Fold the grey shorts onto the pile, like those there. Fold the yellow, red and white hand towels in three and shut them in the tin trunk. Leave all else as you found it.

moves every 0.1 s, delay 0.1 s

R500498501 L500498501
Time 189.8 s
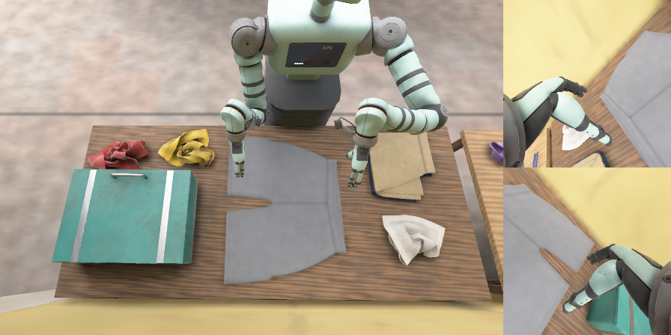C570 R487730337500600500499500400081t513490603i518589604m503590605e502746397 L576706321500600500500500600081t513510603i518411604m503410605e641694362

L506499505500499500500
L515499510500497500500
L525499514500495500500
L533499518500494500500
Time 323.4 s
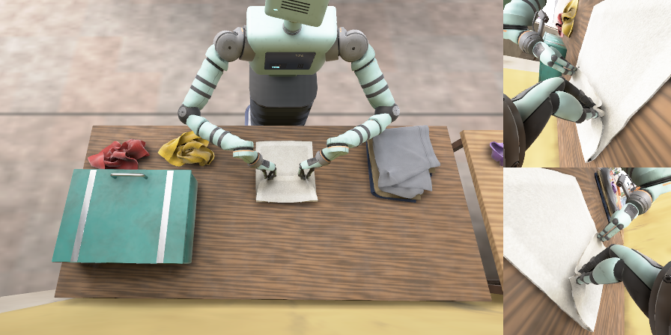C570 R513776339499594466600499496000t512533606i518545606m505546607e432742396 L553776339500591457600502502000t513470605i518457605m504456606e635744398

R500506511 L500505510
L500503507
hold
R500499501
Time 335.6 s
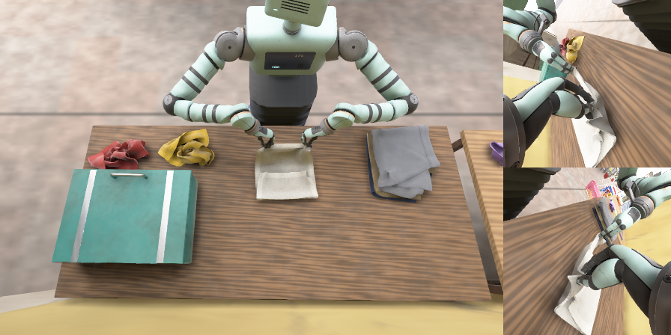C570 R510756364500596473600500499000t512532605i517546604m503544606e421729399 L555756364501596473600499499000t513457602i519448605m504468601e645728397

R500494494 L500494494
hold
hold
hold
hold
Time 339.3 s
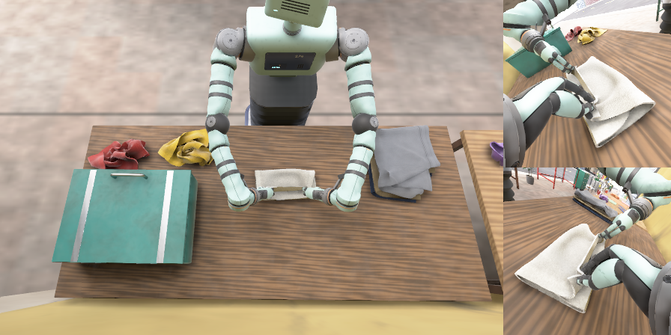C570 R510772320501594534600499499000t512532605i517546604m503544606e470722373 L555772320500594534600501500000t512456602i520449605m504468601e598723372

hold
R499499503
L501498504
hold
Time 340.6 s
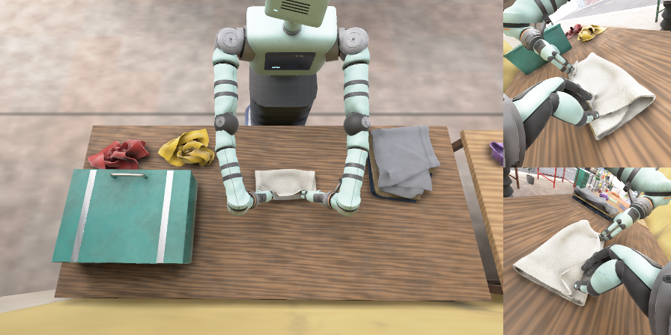C570 R509773318500594534600500499032t512517604i518563605m503560605e474721372 L557774318500594535600500500029t513480604i518435605m503442605e593721371

R498497505i500499500 L502498504t499502500m501490500
R498498504i500499500 L502498504i499502500m501493500
R498498504 L502497505t500498500i499504499
R498497504 L503497505i499506500
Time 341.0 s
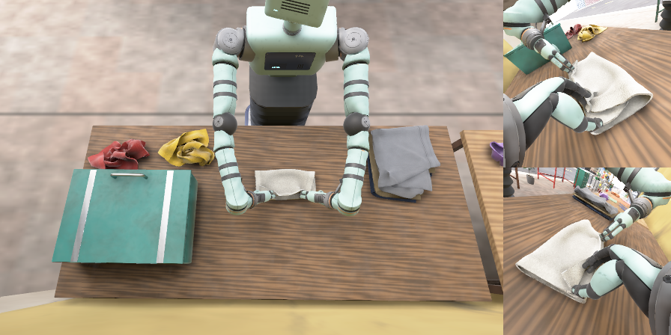C570 R508773319500594534600500499036t513515605i518563605m504564605e472721372 L557773318500594535600500500041t512486604i518431605m504434605e594721371

R498497504 L503498504i499507500m500497501
R497498504 L503498504m500498501
R497498504 Li500507499
L501498504i500507499m501499501
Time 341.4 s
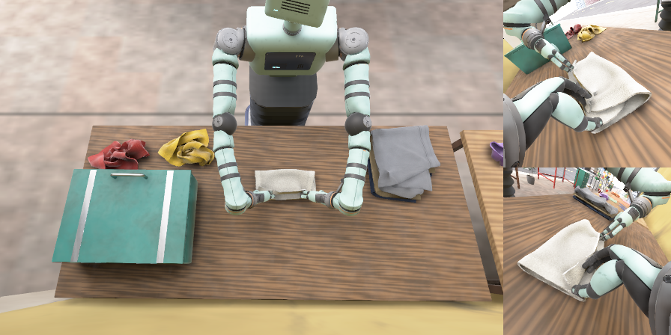C570 R507773319500594534600500499036t513515605i518564605m504564605e472721372 L559773318500594535600500500038t513485604i518434606m503434605e595721371

L501498504
Li499505499m501500501
hold
Lm500499501
Li499503500
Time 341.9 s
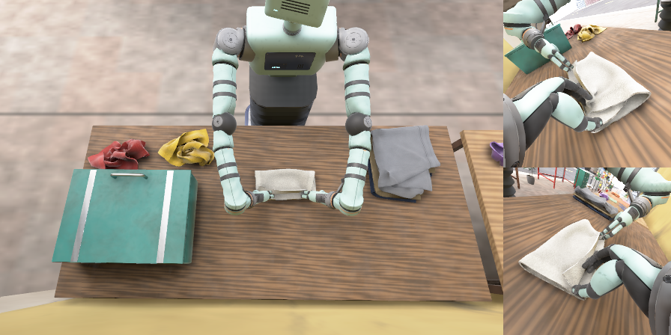C570 R507773319500594534600500499036t513515605i518564605m504564605e472721372 L559773318500594535600500500035t513485604i518438605m504436606e594721371

Lm500499500
R499497502499500500500 L501497502498500500500
R499495498495500500500 L501494498494500500500i499502500
R498491496491500500500 L503491496490500500500m500499500
R495487496488500500500 L505488496487500501500i499501500
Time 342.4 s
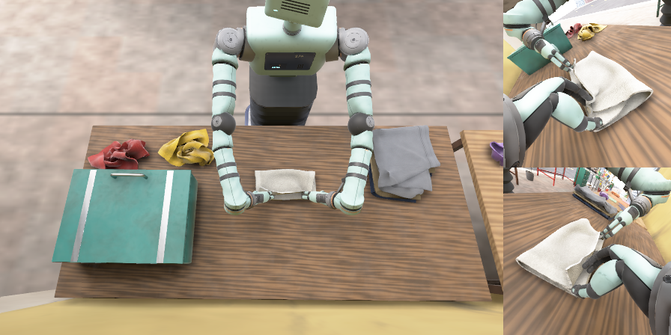C570 R506772316500596527600500500036t513515605i518564605m504564605e468721373 L559772316500596527600500500035t513485604i517439605m503436606e600722372

R493483498487502500500 L506484498487499501500
R492480502488505500500 L507480502488498500500i499500500m501500500
R489475507490508500500 L509477506490496500500i500499500
R487471510491509500500 L511475510491495500500
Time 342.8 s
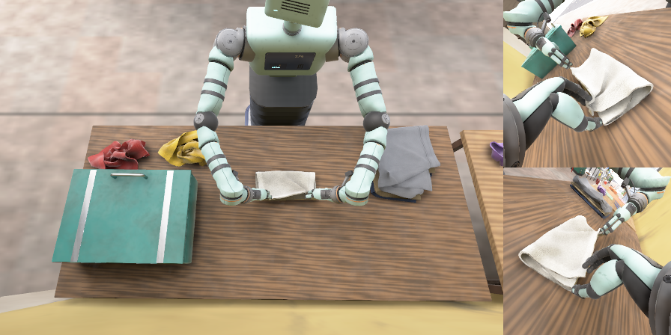C570 R502764316500600509600501492036t513515605i518564605m504564605e449723377 L563764315500600509600500503035t513485604i517439605m503436606e616723376

R487470512492510500500 L511476511492495500500e530493511
R487471512494512500500 L510479511494496500500i500499500m500501499
R488473511497513499500e473486512 L509481510497496500500m500502499
R489475511498513499500e477485511 L509483509498495501500i500498500
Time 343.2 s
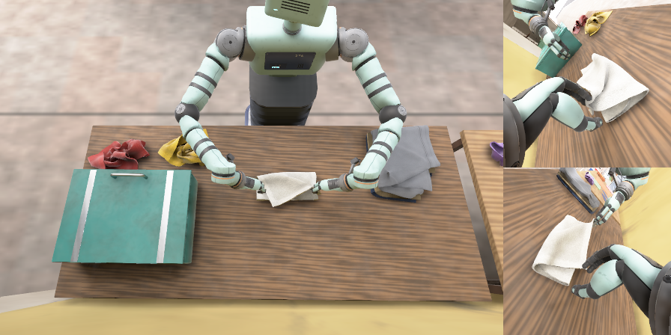C570 R497752320500600500597500474036t513515605i518563605m504564605e434718384 L567755319500600499600500510035t513485604i518438605m503436605e629720381

R490475511499514499500 L508484509499495501500
R490475512499514499500 L508484510499496500500
R490476513499514499500 L507485510499496500500m501502499
R490477513499514499500 L507486510499496501500i500498500
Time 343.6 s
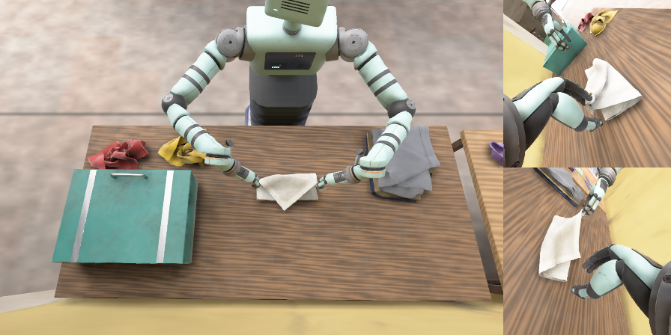C570 R492741325501600497589498454036t513515605i518563605m504564605e424712390 L571749323500600497599501517036t513485604i518438605m503436605e636717385

R491477513499514499500 L507486510499496501500m500503500
R491478514499514500500 L507487509499496500500
R491479515499514500500 L506488509499496500500m500503500
R492479515499514499500 L505489510498496500500i500498501
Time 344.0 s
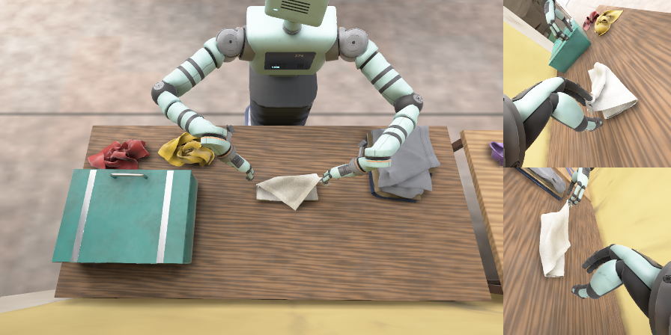C570 R488732330501600495577496436036t513515605i518563605m504564605e417704396 L573744327499600495597502523035t513485604i518437605m503437605e641714388

R493479515499515499500 L505490510498496500500
R493480515499515499500 L505491510499495501500
R493482516499514499500 L504493510499496500500
R494484515499512500500 L503495510499496500500
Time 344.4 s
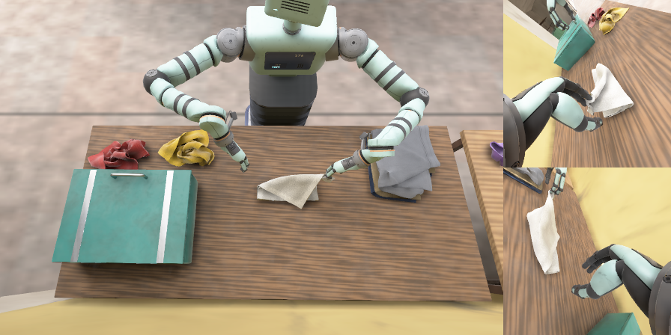C570 R485724337501600492560493420036t513515605i518563605m504564605e413697403 L575741331500600492596503529036t513485604i518436606m503438605e646712392

R496486513500510500500 L503496509499497500500m501501500
R497489511500509500500 L502497507499498500500m501500500
R498494507500506500500 L501498504500498501500i499500499
R499497503 L500499502
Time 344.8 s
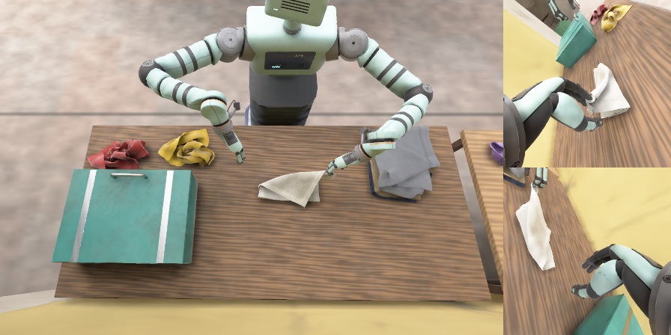C570 R483720341500600492550493414036t513515605i518563605m504564605e411693405 L576740333500600491594503533036t513485604i518436606m504437605e648711394

R500498502500500500500 L500499501500500500500
hold
R500499501 Lm500499500
hold
Li500501500
L500498501
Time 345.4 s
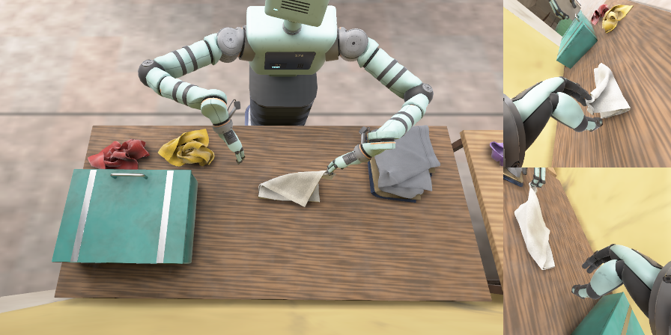C570 R483720341500600492549493413036t513515605i518563605m504564605e411692406 L576740333499600491594503534036t513485604i518436605m504437605e648711395

hold
Li499502500m500499500
L500498502
hold
R501499500t500503500i500497500m500498500 L500498501
R507501495499497500500t500505500i500495500m500496500
R514503489499494501500t500505500i500495500m500496500 Li500502500
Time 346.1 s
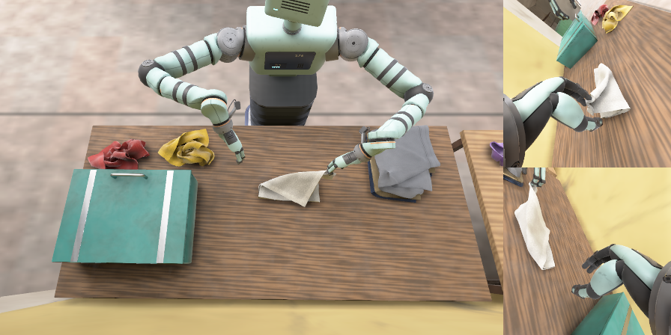C570 R484720341500600491550493414033t513517605i518562605m504563605e412693404 L576740333499600491594503534036t513485604i518436605m503437605e648711395

R520506483499491502500t500505500i500495500m500496500 Li500503500
R524508479498489502500t500504500i500496500m500496500
R526509479497488501500t500501500i500499500m499500500
R526510480497488501500t501509498i500494499m500497500 Lm500498501
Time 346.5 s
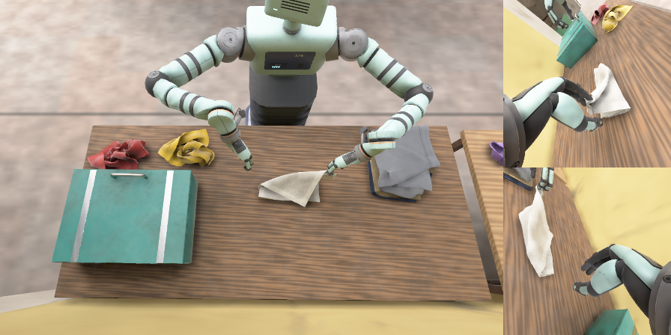C570 R493724332499599490562493422022t513522605i518556605m504558605e420699393 L576740333500600491594503534035t513485604i518437605m503437605e648711395

R525511481498488501500t500501500i500499500m500498500
R525511482498488502500t500506499i500495499
R525512483497488502500t499497500i500502500
R525513484497489501500t500498500 Li499501500
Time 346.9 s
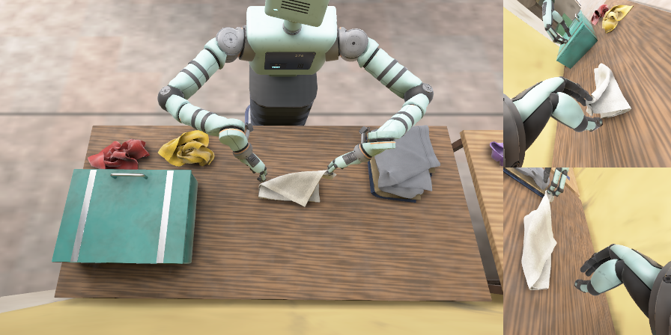C570 R504729323498599487576493435015t513526604i518553605m504556605e430705384 L576740333500600491594503534035t513485604i518437605m503436606e648711395

R525514486497489501500
R525514488497488501500
R524514489498488501500
R524515490498489502500
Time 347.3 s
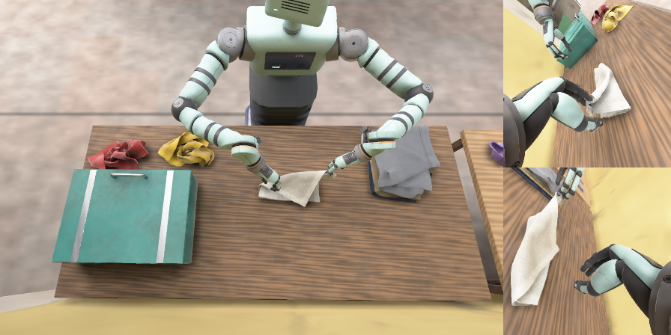C570 R515736316499599484586492450019t513524604i518555605m504556605e441711378 L576740333499600491594503534036t513485604i517437606m503436606e648711395

R524515491497489502500
R524515492497488501500 Lm500500499
R524516494498488501500 Li500501499
R523517496498489502500
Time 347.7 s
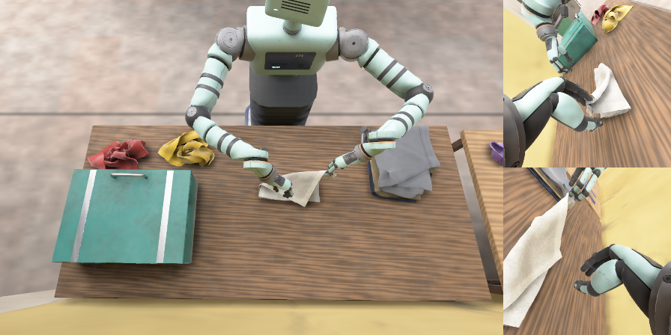C570 R525743312500598481593494464019t513524604i518556605m504556605e450714375 L576740333499600491594503534036t513485604i517437606m503436606e648711395

R524517497498489502500
R526517498499490502500
R527518498499491502500 Lm501500500
R526520499499491502500
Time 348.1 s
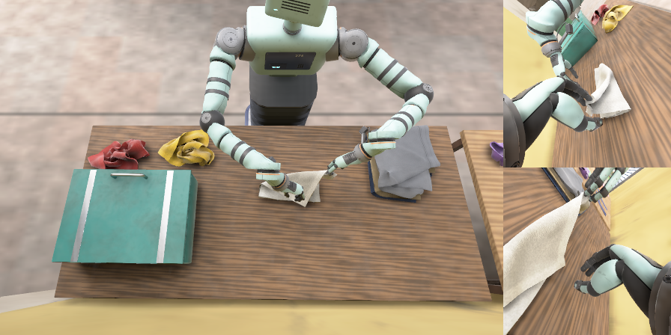C570 R538752309500598480598497482019t513524604i518556605m504556605e466719372 L576740333499600491594503534035t513485604i518438605m503437605e648711395

R524521499500491502500 Li500500501m501500501
R521522500500491501500
R515523501499493501500
R509522502499495501500
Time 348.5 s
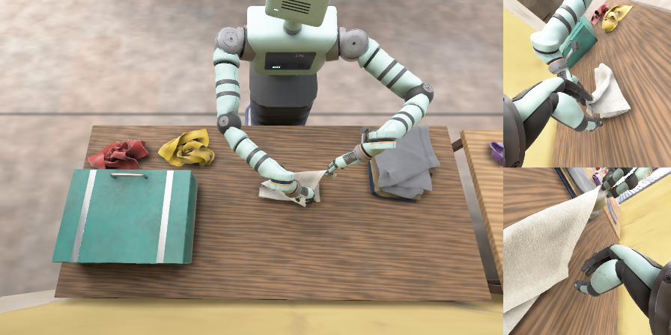C570 R548763308500598480600499496019t513524604i518556605m504556605e480722373 L576740333499600491594504534036t513485604i518437606m504436606e648711395

R504518503
R502514503 Li500499500
R500507502
Li499499499
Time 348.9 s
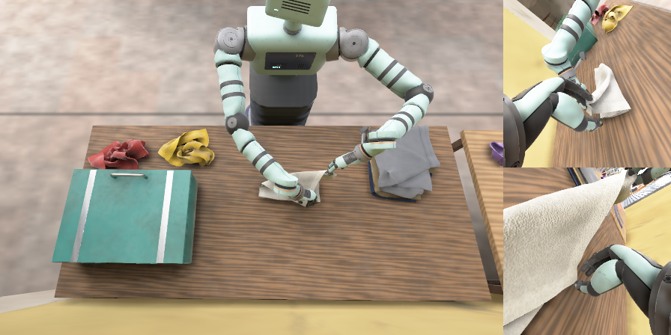C570 R550771309500598479600500499019t513524604i518556605m504556605e484725374 L576740333499600491594504534036t513485604i518437606m504436606e648711395

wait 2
Lm500501499
hold
R498497503
hold
R498497502
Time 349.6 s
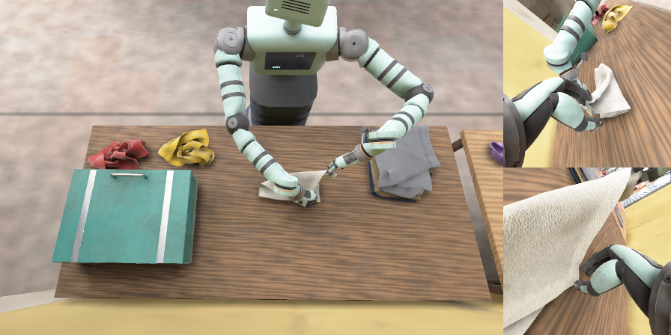C570 R550771309500598479600500499019t513524604i518556605m504556605e483725374 L576740333499600491594504534036t513485604i517437605m503436605e648711395

Li500500501
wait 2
Lm500501500
R499501502
R499505502
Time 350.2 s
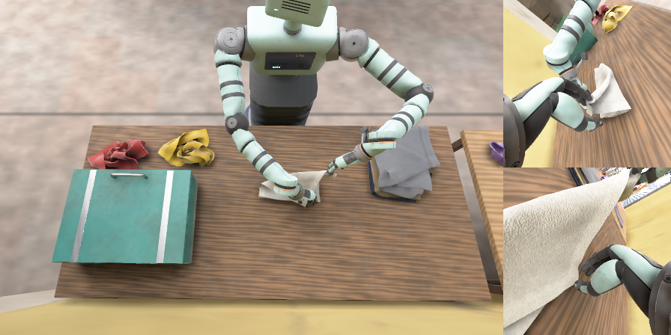C570 R550771309500598479600500499019t513524604i518556605m504556605e483725374 L576740333499600491594504534036t513485604i518437606m503437605e648711395

R498508502 Li500499500
R498509502
R499509502
R499509502
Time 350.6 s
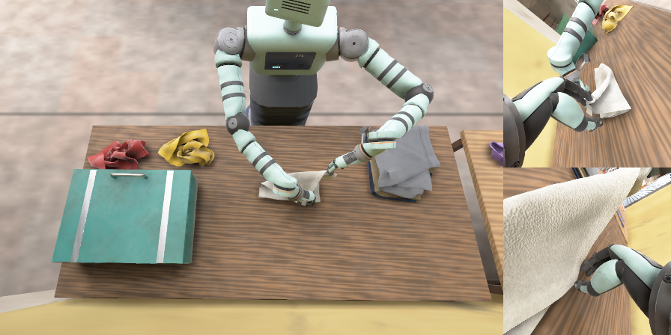C570 R550775309500598479600500499019t513524604i518556605m504556605e484727375 L576740333499600491594504534036t513485604i518437606m503437605e648711395

R499507502
hold
Lm501501500
hold
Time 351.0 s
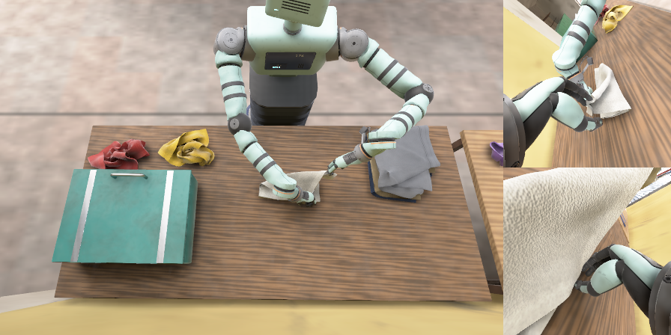C570 R550778309500598479600500499019t513524604i518556605m504556605e485728375 L576740333499600491594504534036t513485604i518437606m504436605e648711395

Li500500499
hold
R499500502
R499501502 Li499499500m500501500
R499501501
R498501501
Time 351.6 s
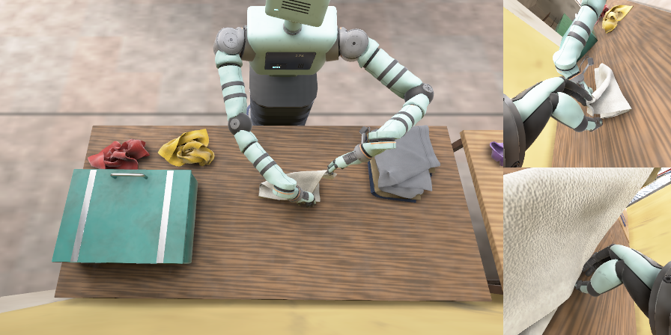C570 R550779309500598479600500499019t513524604i518556605m504556605e486728375 L576740333499600491594504534035t513485604i518437605m504437605e648711395

R498500502
R499500502
R499501501
R498501501
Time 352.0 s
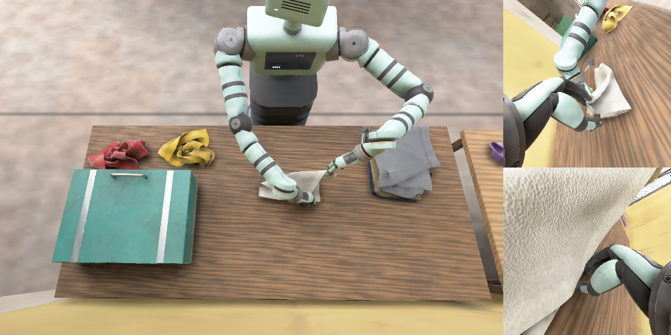C570 R550780308500598479600500499019t513524604i518555605m504556605e487728375 L576740333499600491594504534036t513485604i518437605m504437605e648711395

Rt500504499i500498500m500499500 Li500500501
Rt500509498i500496499m500497499
Rt501511497i500494499
Rm500497499
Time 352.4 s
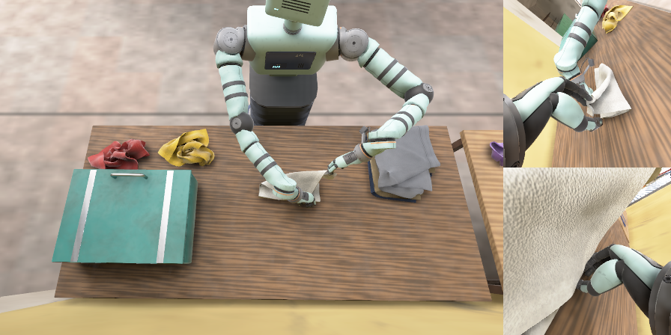C570 R550780308501598479600499499012t513529603i518554604m504554605e487728375 L576740333499600491594504534035t513485604i518437606m504437605e648711395

Rt500503500i500497500
Rt500498501i500499500
Rt499496502i500501501m500500501
R498501502t499495502
Li500499499
hold
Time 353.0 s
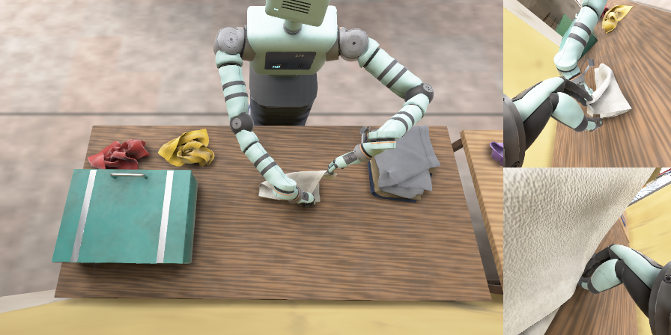C570 R550780308501598479600499499010t513529604i517551604m504552605e487728376 L576740334499600491594504534035t513485604i518437605m504437605e648711395

R497502501 Lm500500499
hold
Rt500499500 Li499500500
R498502502
hold
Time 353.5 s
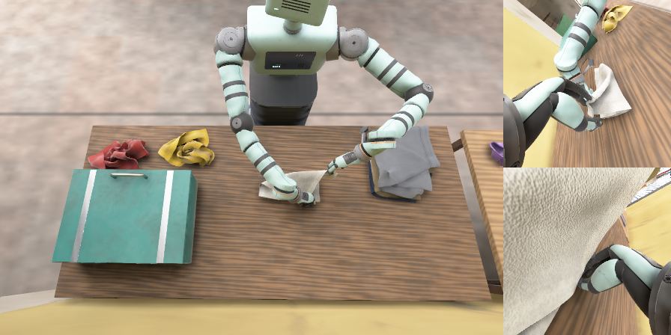C570 R550780308501598479600499499011t513528604i517551605m504552605e487728376 L576740334499600491594504534036t513485604i518436605m503437605e648711395

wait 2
Rt501507498i500497499m500497499
Rt502518494i500490497m500493498 Li500501501m500500501
Rt504528487i499483493m500490496
Rt503525486i499483492m500491496
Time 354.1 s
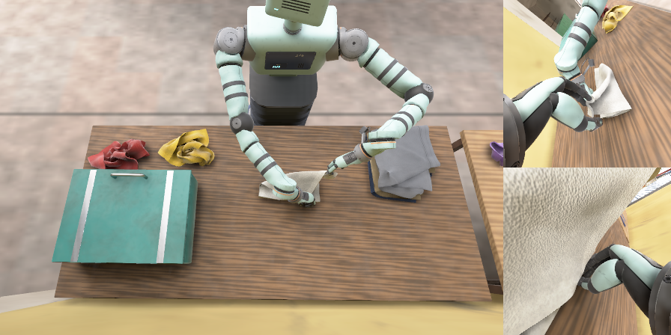C570 R551780308501598479600499499000t514538601i517546603m504548604e487728376 L576740333499600491594504534036t513485604i517436605m503437605e648711395

Rt503520488i500484492m500493497
hold
Rt504516491i497486493
R498500501i499486493m501494497
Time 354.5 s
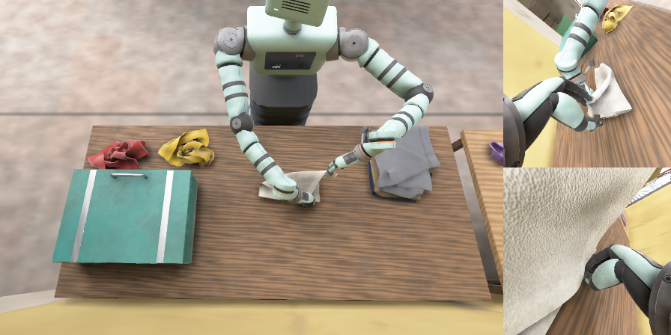C570 R550780308500598479600500499000t511544599i517543602m503545602e487728376 L576740333499600491594504534036t513485604i518437606m503437606e648711395

R498501501t505517490i499485493 Li500501499
Lm501500499
Rm501493498
Rm500493497
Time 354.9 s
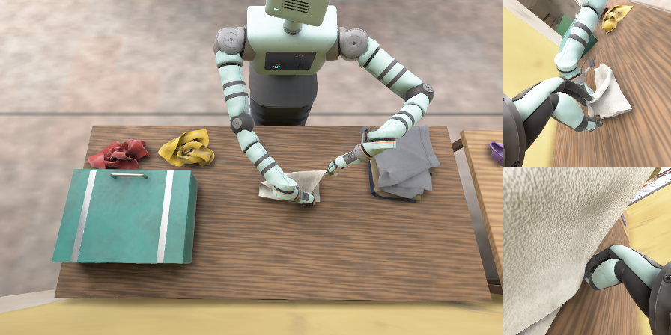C570 R550780308500598479600499499000t512544599i518542603m504545603e488728376 L576740334499600491594504534035t513485604i518437605m504437605e648711395

Rt505518489
R497502502m500493497
Ri498485492
hold
Rm501492496
Rt505518489i498486493 Lm500499501
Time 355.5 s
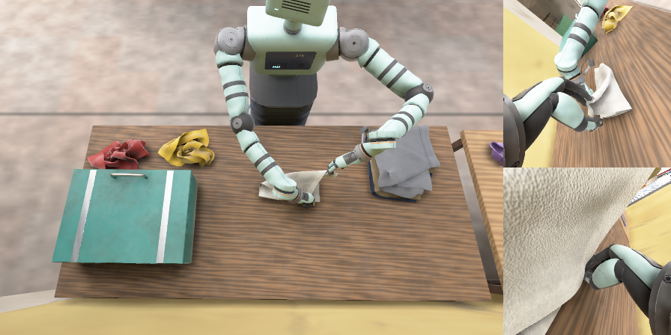C570 R550780308500598479600499499000t512545599i518541602m503544603e488728376 L576740333499600491594504534035t513485604i518437605m504437605e648711395

hold
Rm502493497
hold
Ri498486492
R498497502t505518488m501492496
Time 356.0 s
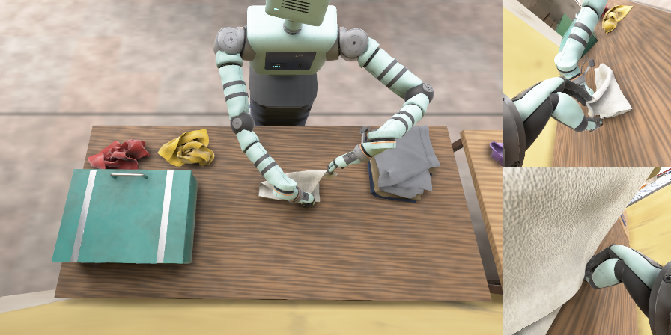C570 R550780308500598479600499499000t512545599i518540602m504544604e488728376 L576740334499600491594504534036t513485604i518437605m504437606e648711395

R497494502 Li500501501
R497489503 Lm499499500
R496483504500501500500t503513493i498490495m500494497
R496481505500503499500t502506498i498495498m500496499 Li499501500
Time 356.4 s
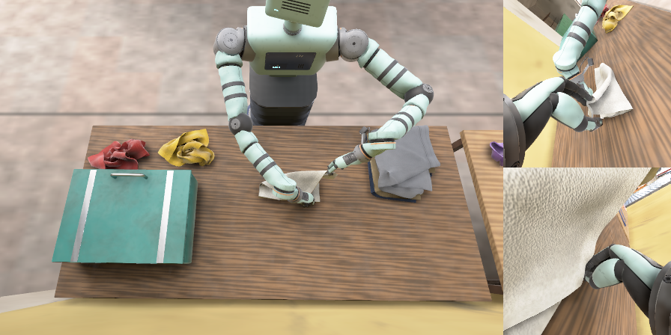C570 R550778308500598479600500499000t512545599i519540602m504544603e484727375 L576740333499600491594504533036t513485604i518437606m503436606e648711395

R494481505500505499500t502504498i498496498m500497499
R492482506500505499500t503508496i499493497m500496498 Li500499499m501501499
R493486506500504499500t504513493i499489495m500494497
R496493504t505516491i499488494m500493497 Lm501501500
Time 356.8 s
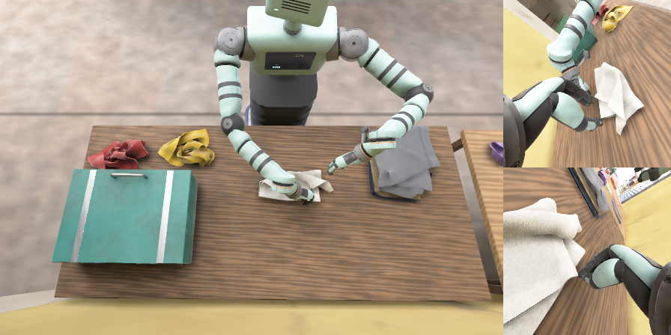C570 R547770310500598479600499492000t511544600i518541603m504544604e476727374 L576740333499600491594504534035t513485604i517437605m503437605e648711395

Rt505519489i498486492m501492496
Rt505520487i498485491m501491495
hold
hold
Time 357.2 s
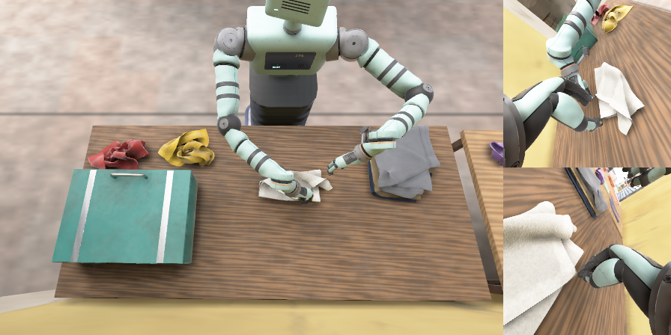C570 R547769311500598479600498491000t512545600i518540603m504543604e475727374 L576740333499600491594504534036t513485604i518437605m504437605e648711395

hold
L499503499500504500500t500496500i500503500m500503500
L500509497500508499500t500495500i500502500m500502500
L500514495500512499500t501485497i500509499m500505499
L500518494500514498500t500499500i500500501m500501500
